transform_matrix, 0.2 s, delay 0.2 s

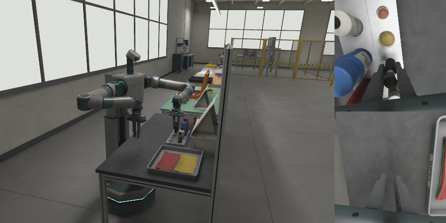R 438 -426 158, 0 0 -100, 100 9 -1, 20. L 501 78 74, 0 0 -100, -97 -26 0, 25. Base. Camera 1399 -1708 832, -46 84 -29, 87 49 3
right matrix: -0.093 0.996 -0.005 0.438 0.996 0.093 -0.004 -0.426 -0.003 -0.005 -1.000 0.158; gripper: 0.020
left matrix: 0.262 -0.965 0.003 0.501 -0.965 -0.262 -0.001 0.078 0.002 -0.003 -1.000 0.074; gripper: 0.025
base: 0.000 0.000 0.000

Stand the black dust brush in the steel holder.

left matrix: 0.262 -0.965 0.003 0.501 -0.965 -0.262 -0.001 0.078 0.002 -0.002 -1.000 0.067; gripper: 0.019
